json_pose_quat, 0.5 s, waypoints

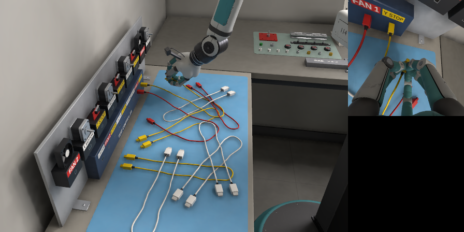R 587 -390 65, 52 -47 -71, -80 -56 -22, 6, tips 0 -10 142, 7 -2 141, 5 8 142, -4 14 144, -11 -9 144. Camera 723 708 688, -10 -80 -59, -99 14 -1
{"arm": {"position": [0.587, -0.390, 0.065], "rotation": [0.081, 0.800, -0.463, 0.372], "gripper": 0.006, "thumb": [0.000, -0.010, 0.142], "index": [0.007, -0.002, 0.141], "middle": [0.005, 0.008, 0.142], "ring": [-0.004, 0.014, 0.144], "little": [-0.011, -0.009, 0.144]}}

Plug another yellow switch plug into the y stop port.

{"arm": {"position": [0.658, -0.346, 0.146], "rotation": [0.018, 0.858, -0.300, 0.416], "gripper": 0.003, "thumb": [0.000, 0.004, 0.133], "index": [-0.013, 0.005, 0.125], "middle": [-0.007, -0.010, 0.125], "ring": [0.007, -0.010, 0.125], "little": [0.013, 0.006, 0.124]}}
